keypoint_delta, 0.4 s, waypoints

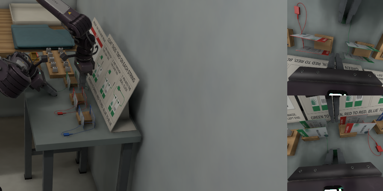R -257 1034 1753, 67 71 21, 30 0 -95, 13. L -141 1002 1782, 1 100 0, -39 0 92, 3. Base. Camera 1050, 6 50 87, 99 -12 0

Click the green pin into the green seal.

R500501500503500488496500512 L447510485502499505501499495 B500500500
